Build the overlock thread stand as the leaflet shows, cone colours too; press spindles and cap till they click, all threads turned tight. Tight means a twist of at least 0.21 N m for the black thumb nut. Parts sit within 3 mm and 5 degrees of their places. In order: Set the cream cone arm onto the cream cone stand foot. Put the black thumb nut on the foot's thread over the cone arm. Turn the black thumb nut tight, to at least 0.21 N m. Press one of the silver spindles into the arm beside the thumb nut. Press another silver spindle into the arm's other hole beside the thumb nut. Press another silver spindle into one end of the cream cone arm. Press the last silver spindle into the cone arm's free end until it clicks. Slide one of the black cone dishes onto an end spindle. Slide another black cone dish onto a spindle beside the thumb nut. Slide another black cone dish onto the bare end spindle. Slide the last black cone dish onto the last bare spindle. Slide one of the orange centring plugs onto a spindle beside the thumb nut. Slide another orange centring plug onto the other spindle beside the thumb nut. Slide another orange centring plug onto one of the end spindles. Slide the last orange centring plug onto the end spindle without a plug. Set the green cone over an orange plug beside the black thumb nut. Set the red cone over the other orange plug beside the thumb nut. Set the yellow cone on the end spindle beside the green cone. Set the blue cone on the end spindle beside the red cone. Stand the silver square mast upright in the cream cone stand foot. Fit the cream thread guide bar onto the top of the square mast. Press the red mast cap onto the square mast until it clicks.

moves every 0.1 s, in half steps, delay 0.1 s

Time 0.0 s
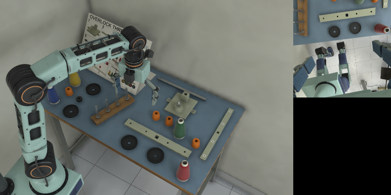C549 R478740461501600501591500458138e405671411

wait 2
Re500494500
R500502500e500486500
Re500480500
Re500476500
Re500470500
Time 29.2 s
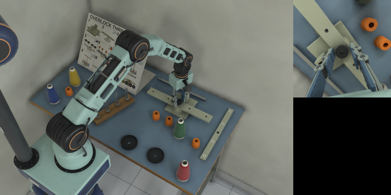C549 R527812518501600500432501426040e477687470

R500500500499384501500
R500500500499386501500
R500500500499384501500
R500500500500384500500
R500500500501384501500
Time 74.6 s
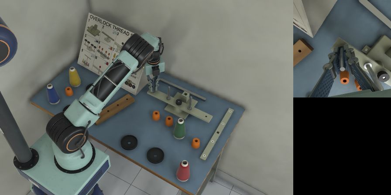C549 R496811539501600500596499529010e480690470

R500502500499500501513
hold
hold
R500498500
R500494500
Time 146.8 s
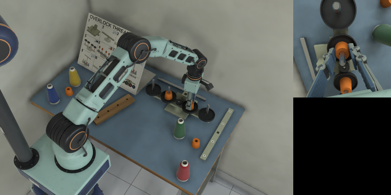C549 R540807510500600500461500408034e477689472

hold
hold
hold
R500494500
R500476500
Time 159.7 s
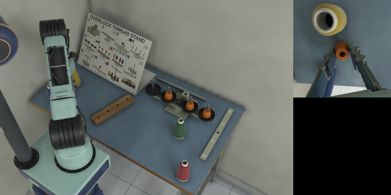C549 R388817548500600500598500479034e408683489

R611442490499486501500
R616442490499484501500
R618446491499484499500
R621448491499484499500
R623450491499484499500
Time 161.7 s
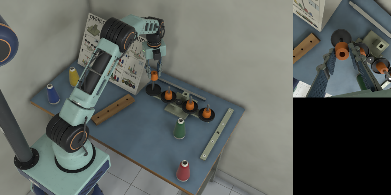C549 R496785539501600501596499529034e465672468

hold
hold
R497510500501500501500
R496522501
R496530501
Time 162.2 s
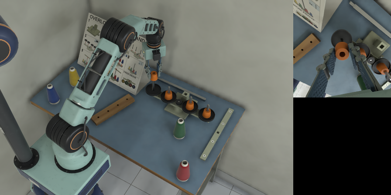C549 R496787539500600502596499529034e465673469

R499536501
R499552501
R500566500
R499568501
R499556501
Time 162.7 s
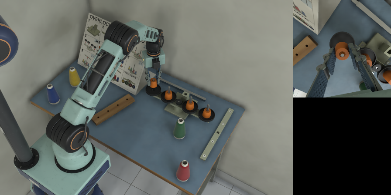C549 R496802539500600501596499529034e468680473

R500538500
R500522500
hold
R500502500
hold
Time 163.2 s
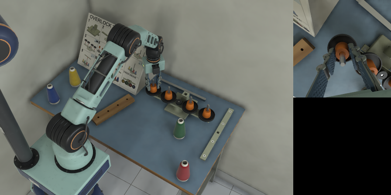C549 R496807539500600501596499529034e468683475

hold
R500500500500500500513
hold
hold
hold
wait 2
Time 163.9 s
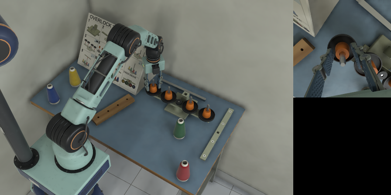C549 R496807539500600501596499529047e468683475

R501488501
R501470501
R500446500
R499426499
R502420496500502500500
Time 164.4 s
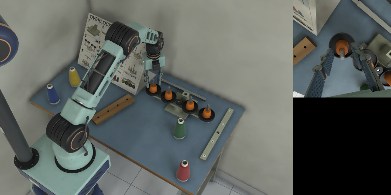C549 R496797539501600502596499529047e467677472

R506436489500506500500
R517460468500514500500
R532484440499526501500
R544498415499536501500
R551504403499542501500
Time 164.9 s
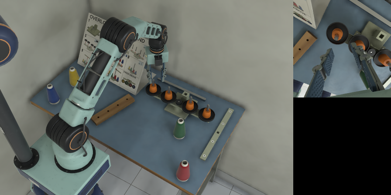C549 R502787527501600501599499511047e466668463

R554504397499544501500
R555506394499546501500
R555510394499546501517
R555512394499544501500
R554512397499544501500
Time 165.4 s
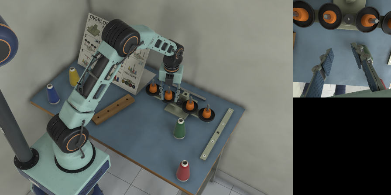C549 R517789499500600501595500469058e470663451

R550512404497542500500
R539512422497534500500
R527510447500522500500
R515506472500512500500
hold
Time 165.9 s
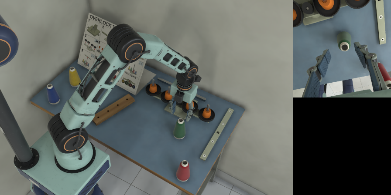C549 R527792481500600501583501445064e473662445

hold
R500500500
hold
R500510500
R501530501
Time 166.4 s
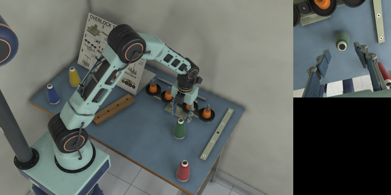C549 R527793480500600500583500444064e474662445

R501550501
R501560501
R499556501
R500540500
R501522501499500499473
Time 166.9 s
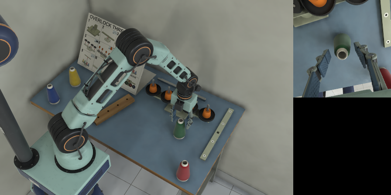C549 R527806481499600500583501445064e480670449

R500510500
hold
hold
hold
hold
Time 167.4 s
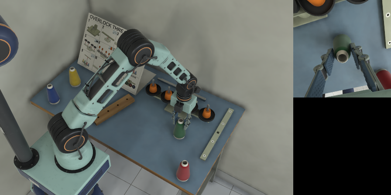C549 R527808481500600499583500445042e480670450

R500488503
R500466508
R493442528
R485420552
R479410574500500500500
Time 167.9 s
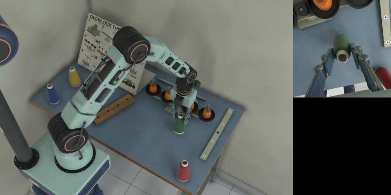C549 R525796487500600500583500444042e474665450

R476406585
R476408594503500500500
R475412597
R474426598
R474438604
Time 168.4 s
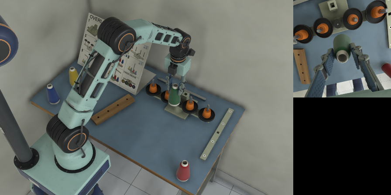C549 R518772512500600501583500444042e464661455

R477468584
R484498559
R492510535
R497508514
hold
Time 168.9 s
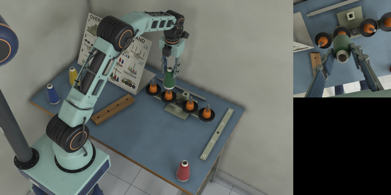C549 R514769526500600501583500444042e464666462

hold
hold
R503512500
R504522502
R503530503
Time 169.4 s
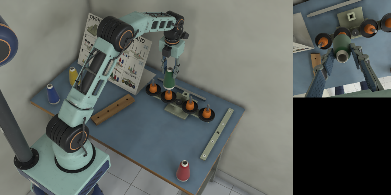C549 R515772526500600501583501444042e464667463

R501534501
R500550500
R500566500
R501568501
R500558500
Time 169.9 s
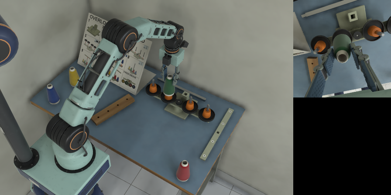C549 R515786527500600501583501444042e468673467

R500540500
R500522500
R500508500
hold
hold
R500502500499500501512
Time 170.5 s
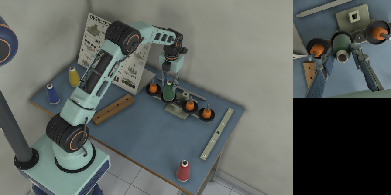C549 R515792527500600501583500444042e469675468

R500498500
R500480500
R500458500
R500442500
R500438494
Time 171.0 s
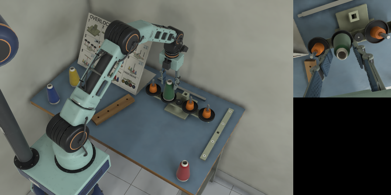C549 R515786527500600501583501444054e467672466

R504456472500502500500
R508480444500506500500
R511498415500508500500
R512508393500510500500
R514514380499512501500
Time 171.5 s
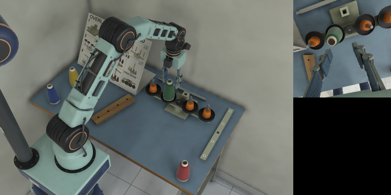C549 R517779513500600501581500441054e465662456

R514516377499512501500
R514516380499512501500
R513514376497512500500
R514514377499512499500
R514516380500512500500
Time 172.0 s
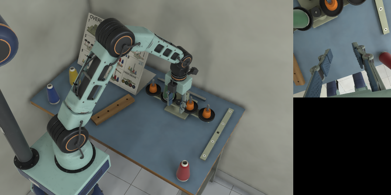C549 R521783480500600501573500432054e465655442

R515518379499512501500
R514520377499512501510
R513520379499512501500
R514520380499512501500
R514518392497510500500
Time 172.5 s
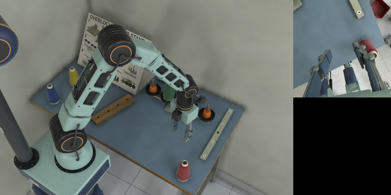C549 R525788447500600501565501424065e469653429

R512518401499510499500
R508514427500508500500
R506508451
R504504477497502500500
hold
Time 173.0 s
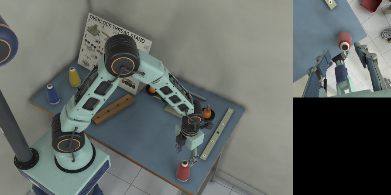C549 R527792426500600501560501420064e472654422

R500500500
R500500500500500500500
hold
R500502500
R503520500
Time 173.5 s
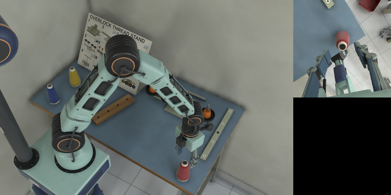C549 R527792426500600500560500420064e472654423

R503540500
R503556500
R501560499
R500548500
R500532500500500500472
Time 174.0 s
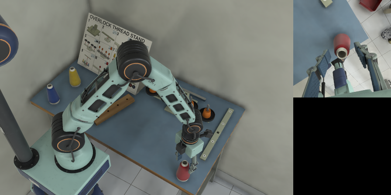C549 R528806426500600500560500420064e481661424

R500514500
hold
hold
hold
hold
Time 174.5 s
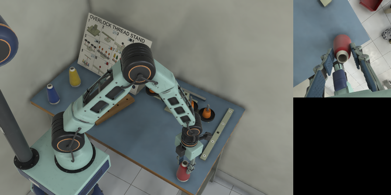C549 R528807426500600500560500420043e482662424

R499498501
R501482507
R502462517
R507448543
R512440571
R515436592500500500500
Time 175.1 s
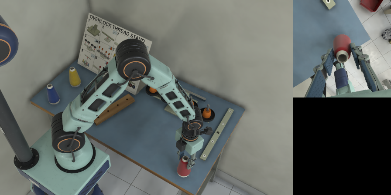C549 R529799432500600500560500420043e476658428

R515436601
R515438604501500499500
R515442604
R518444607
R518448607
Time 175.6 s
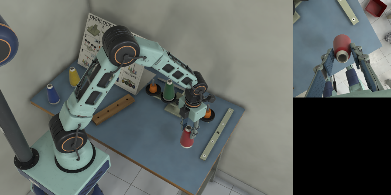C549 R533782460500600500560500420043e469656438

R516452608
R516456608501500499500
R517458615
R517464615
R516480608
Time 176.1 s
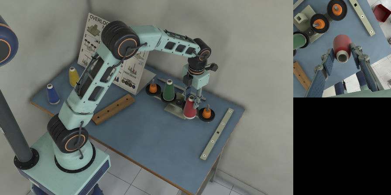C549 R537769490500600500560500420043e470662450

R514494594
R510506570504500499500
R507510546
R504508521
hold
